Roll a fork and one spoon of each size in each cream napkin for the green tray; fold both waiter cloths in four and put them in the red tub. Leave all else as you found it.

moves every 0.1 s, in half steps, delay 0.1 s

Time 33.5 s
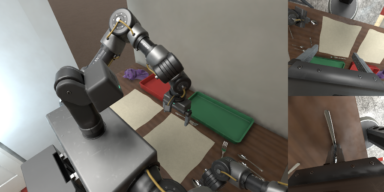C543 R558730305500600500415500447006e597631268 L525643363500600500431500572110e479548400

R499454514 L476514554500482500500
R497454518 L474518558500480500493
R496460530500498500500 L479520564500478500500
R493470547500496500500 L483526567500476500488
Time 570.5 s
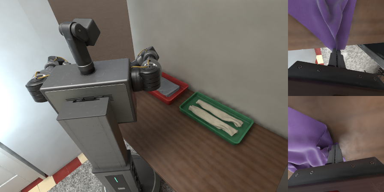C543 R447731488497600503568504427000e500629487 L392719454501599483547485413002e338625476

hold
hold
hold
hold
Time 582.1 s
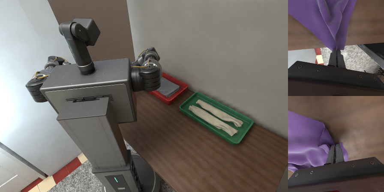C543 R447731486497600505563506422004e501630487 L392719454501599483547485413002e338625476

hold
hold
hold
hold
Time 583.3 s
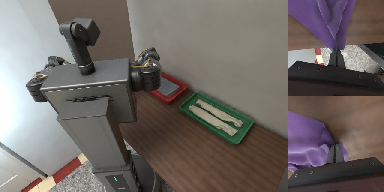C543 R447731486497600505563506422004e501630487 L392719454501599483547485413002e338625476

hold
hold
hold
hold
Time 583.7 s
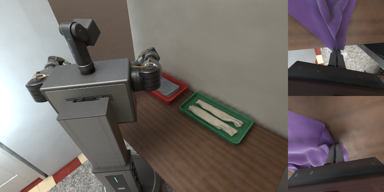C543 R447731486497600505563506422004e501630487 L392719454501599483547485413002e338625476

hold
hold
hold
hold
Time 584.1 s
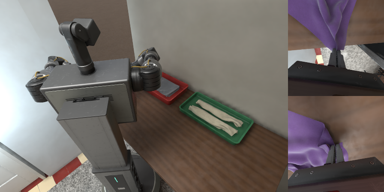C543 R447731486497600505563506422004e501630487 L392719454501599483547485413002e338625476

hold
hold
hold
hold
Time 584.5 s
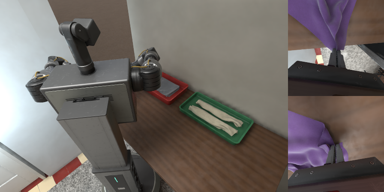C543 R447731486497600505563506422004e501630487 L392719454501599483547485413002e338625476

hold
hold
hold
hold
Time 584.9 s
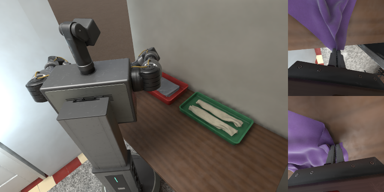C543 R447731486497600505563506422004e501630487 L392719454501599483547485413002e338625476

hold
hold
hold
hold
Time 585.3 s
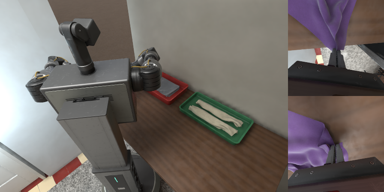C543 R447731486497600505563506422004e501630487 L392719454501599483547485413002e338625476

hold
R500504498
hold
hold
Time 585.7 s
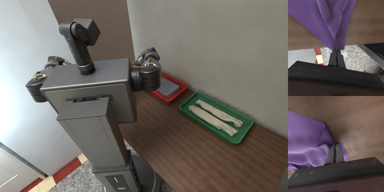C543 R447731486497600505563506422004e501630487 L392719454501599483547485413002e338625476

R500506498
hold
hold
R500506498498500500503
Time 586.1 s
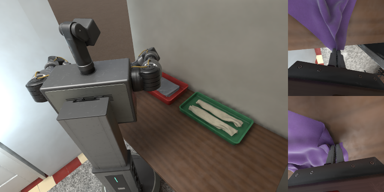C543 R447731486497600505563506422004e501630487 L392719454501599483547485413002e338625476

hold
R500504498
hold
R500504498500500500497
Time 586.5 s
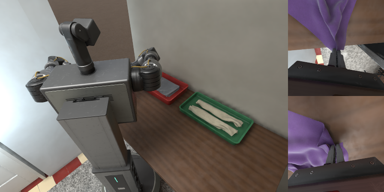C543 R447731486497600504563505422005e501630487 L392719454501599483547485413002e338625476

hold
hold
R500504498498500500505
hold
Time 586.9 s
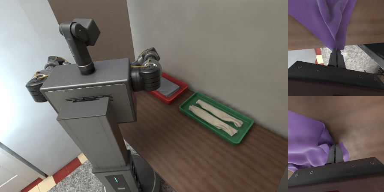C543 R447731486496600504563506422002e501630487 L392719454501599483547485413002e338625476

hold
hold
R500504498500500500495
hold
R500506498
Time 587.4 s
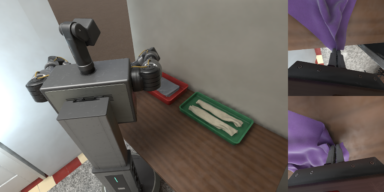C543 R447731486496600504563505422004e501630487 L392719454501599483547485413002e338625476

hold
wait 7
R502502498 L500498502
R502496498 L500494502
R502488500 L500490504
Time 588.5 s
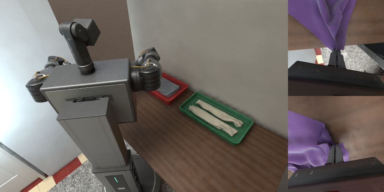C543 R447731486496600504563506422002e501630487 L392719454501599483547485413002e338625476

R500478500 L500486504
R500472500 L500482506
R500470498 L500482506
R500470500 L500482506
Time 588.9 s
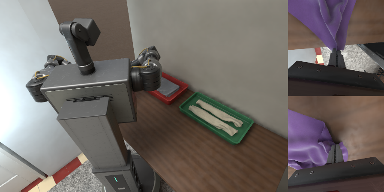C543 R447727486496600504563506422002e502628487 L392716455501599483547485413002e338623476

R500470500 L500482506
R500466502500502498500 L499478508502502500500
R502462500500504498500 L499476510504502500500
R504454500500508498500 L499470514508504499500
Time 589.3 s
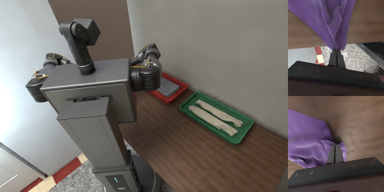C543 R447721486497600504562505422002e503624488 L392712456501599484547485413002e337620477

R508448499500510498500 L499464516510506499500
R508444499500514498500 L499460518514508499500
R510442499500516498500 L500458520514508501500e513448507
R508440497500518498500e504452504 L500458520516508501500e517436509
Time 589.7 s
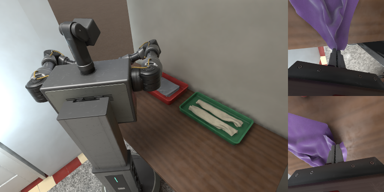C543 R448711486498600504556505417002e504618489 L392706460501600491543491410002e337614477

R508438499500516498500e502436504 L500458520516510501500e517436507
R508442499500516498500e498428502 L499460518514510501500e510446503
R508446499500514498500e500436500 L497462518514508501500
R506458500500512498500 L497470514510506499500
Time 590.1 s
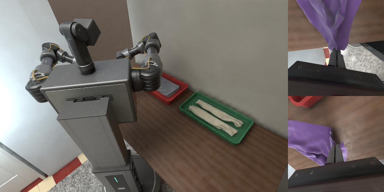C543 R450700486500600505547504412002e504607489 L392698463500600500538500408002e339603478

R504472500500508498500 L499480510508504499500
R502486500 L500490506
R500494502500502500500
hold
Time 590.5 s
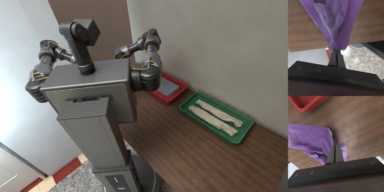C543 R450695486501600505543504410002e504601489 L391695465500600505536505407002e340599478

hold
hold
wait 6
R502488502502502502500 L500488504502502500500
R504474504504504502500 L501474510504504502500
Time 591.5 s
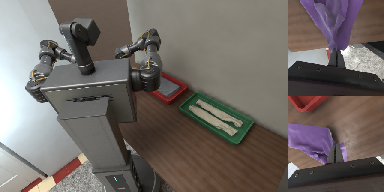C543 R450695486501600505543504410002e504601489 L391695465500600505536505407002e340599478

R509452509508508501500e508442493 L503452520508506501500e508446495
R511436513510510501500e507422489 L504436528512508503500e515416491
R513420519514512503500e515414487 L505422534514510503500e513402483
R513416517514514503500e521426482 L503418536514512503500e506410479
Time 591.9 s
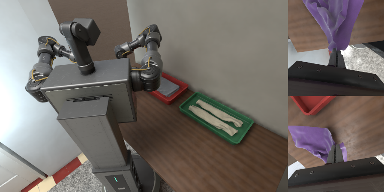C543 R452688488500600509539509408002e506592488 L392687469500600510533509406002e341590477

R513414519514514503500e518422479 L505414538514512503500
R512414521514514503500e512410471 L503414540514512503500
R512414521514514503500e514412467 L503416540514510503500
R513414519516514503500e518422467 L503416538514510503500
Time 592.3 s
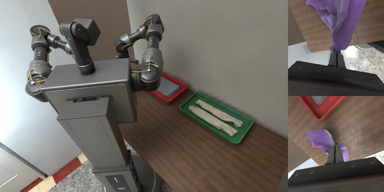C543 R454672491499598518531518407002e509577484 L393671476499598519526519405002e342574473

R511412519516514505500e520434468 L503414538516510505500e499430466
R511414519516512505500e520438468 L505414538516510505500e505418458
R510414521514510505500e517434463 L505414540516508505500e507420453
R510416521514508505500e513424453 L503414538516508503500e501432454
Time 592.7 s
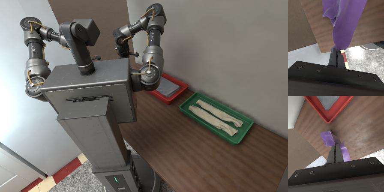C543 R456656495498596529522528407002e513564478 L393656483498596529519528406002e341561466

R508414521516508505500e510426449 L501414536516508503500e497446458
R506412522518510505500 L501414536518508505500
R505414520518510505500 L501414536516506505500
R508414521516510505500 L503414538518506505500
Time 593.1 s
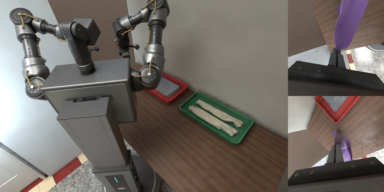C543 R458640499497592538516538409002e515551469 L394640490498592538513538409002e341549458

R510416521516508505500 L503414538516506505500e502448450
R508416521516508505500e508450449 L503416538516506505500e508444445
R505418520516508505500e502444444 L501416536516506503500e506452451
R505420518516508503500e500450448 L500422530516506503500
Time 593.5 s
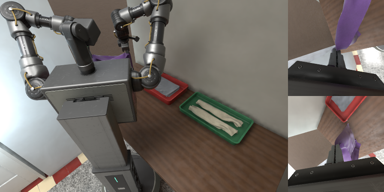C543 R459626502497588547510547412002e518543461 L394626496497588547509547412002e341540450

R503438514512506503500e503470466 L500440524514506503500
R503458512508504501500 L499460518
R503480508504504502500 L501478512504502502500
R502494504
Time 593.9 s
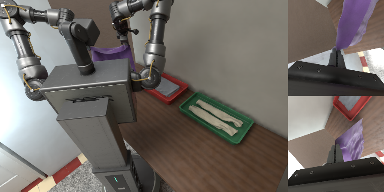C543 R460612505497583555505555417002e519536454 L394612502497583556505556417002e342536444

hold
hold
hold
L500500500
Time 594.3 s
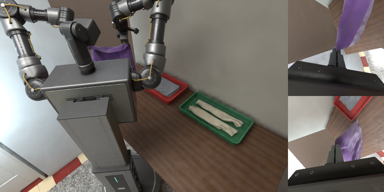C543 R460611506497583556504556417002e519535453 L394611502497583556504556417002e342535444

hold
hold
L500500500
hold
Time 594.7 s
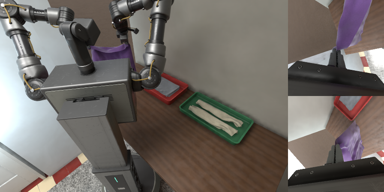C543 R460611506497583556504556417002e519535453 L394611502497583556504556417002e342535444

hold
hold
hold
hold
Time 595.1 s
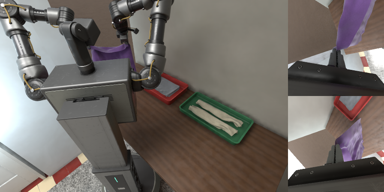C543 R460611506497583556504556417002e519535453 L394611502497583556504556417002e342535444

hold
hold
hold
hold
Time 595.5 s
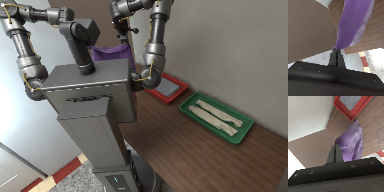C543 R460611506497583556504556417002e519535453 L394611502497583556504556417002e342535444

hold
hold
hold
hold
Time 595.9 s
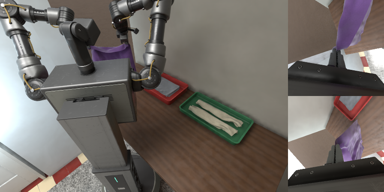C543 R460611506497583556504556417002e519535453 L394611502497583556504556417002e342535444

hold
B499500495
B497500485
B495500473
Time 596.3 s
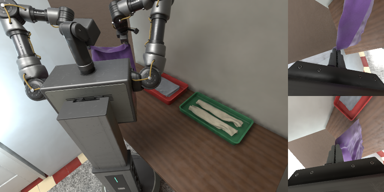C543 R461611506498583556504556417002e519535453 L395611502497583556504556417002e342535444

R506498498 L504498498 B492500461
L506498498 B490500451
L506498498 B489501442
B487501434
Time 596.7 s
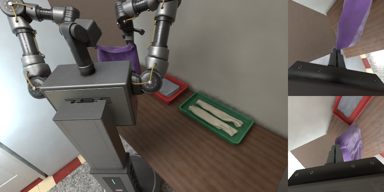C543 R474611500503583556495556417002e527535441 L407611503503583556496556417002e349535450

L502500500 B485501427
R500500498 B484501423
B484501418
B484501416
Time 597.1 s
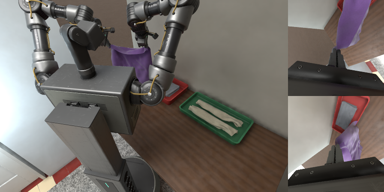C543 R498611483514583554479556420002e538535415 L434611500514583554479556420002e366535460

R502498498 B483501416
B483501417
B484501419
B485501422
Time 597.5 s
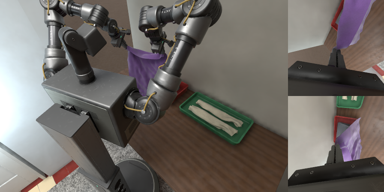C543 R522611458526583549460556427002e545535382 L464611489526583549461556427002e388535466

R498500500 B486501428
B487501434
B488501443
R498500502 B490501452
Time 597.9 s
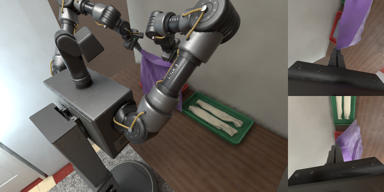C543 R537611432536583543446556437002e544535353 L487611475536583543446556437002e409535468

B492501463
R496500504 L496500502 B495500474
B497500486
R498500506 L496500506 B496500495
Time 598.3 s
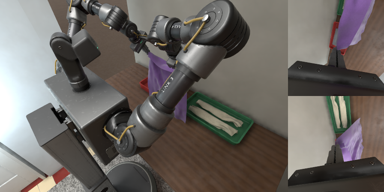C543 R543611416541583538439556444002e541535338 L498611464541583539440556443002e419535467

B485500500
B469500501
B455500500
L485490483 B449500500
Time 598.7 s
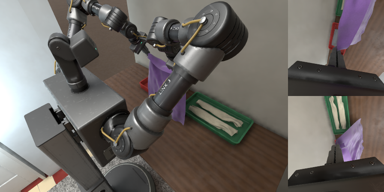C543 R541612414541583537438555444002e536535333 L496612462540583538439555443002e415535463

B452500500
B463500500
R509506509 B479500500
hold
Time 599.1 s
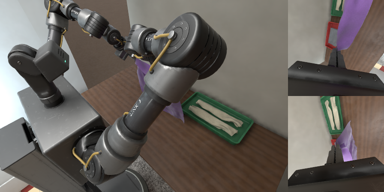C543 R523609396542582539439557445002e522535320 L478609445542582539440557444002e402535450

hold
hold
hold
hold
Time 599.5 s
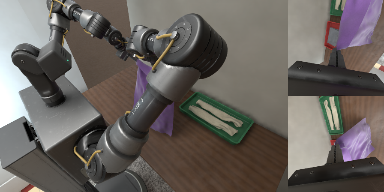C543 R526612399541583537439555444002e521535319 L481612448541583538439555444002e401535449

hold
hold
hold
hold
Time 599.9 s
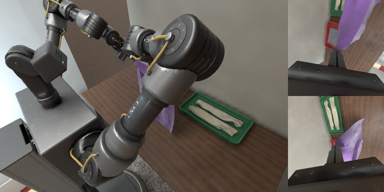C543 R523610397542583538439556444002e521535319 L478610445541583538439556444002e400535449

hold
hold
hold
hold
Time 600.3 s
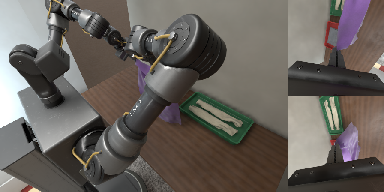C543 R524611398541583538439556444002e521535319 L479611446541583538439556444002e401535449

hold
hold
hold
hold
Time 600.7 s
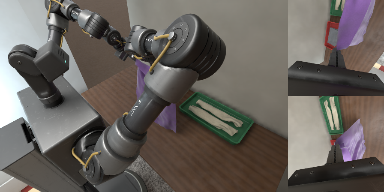C543 R524611398541583538439556444002e521535319 L479611446541583538439556444002e401535449

hold
hold
hold
hold
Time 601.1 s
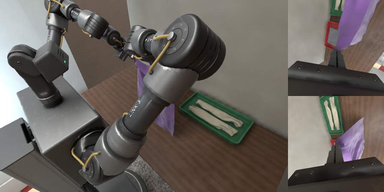C543 R524611398541583538439556444002e521535319 L479611446541583538439556444002e401535449

hold
hold
hold
hold
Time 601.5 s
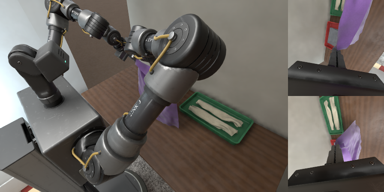C543 R524611398541583538439556444002e521535319 L479611446541583538439556444002e401535449

hold
hold
hold
R500500498 L498500500
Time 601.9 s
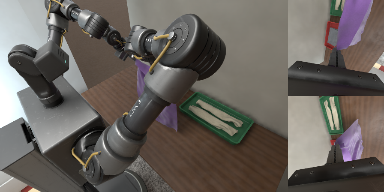C543 R524611398541583538439556444002e521535319 L479611446541583538439556444002e401535449

R502500496 L496500502
R504500496 L494500502
R504498494 L494500504
R506498494 L492498505
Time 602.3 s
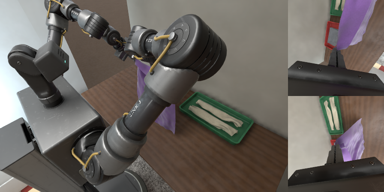C543 R524611397541583538439556444002e521536319 L479611447541583538439556444002e400535450

R505498492 L492498505
R505500492500498500500 L490498505
R505500492 L490500505
R505498492 L490500505500498500500
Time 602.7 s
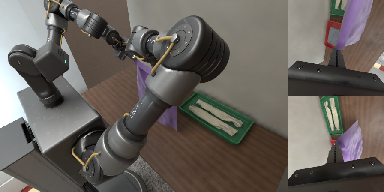C543 R525611396541583538439556444002e522536317 L477611447541583538439556444002e399536451

R505498492 L492498507
R505498492 L492498507
R505500492 L492498505
R504500494 L492500503
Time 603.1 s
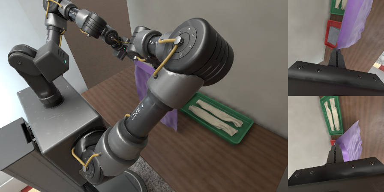C543 R526611394541583538439556444002e523536315 L476610449541583538440556443002e397536451

R498500502 L502500498
hold
hold
hold
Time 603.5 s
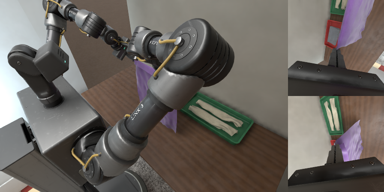C543 R526610394541583538439556444002e523536315 L476610448541583538440556443002e397536451

hold
hold
hold
hold
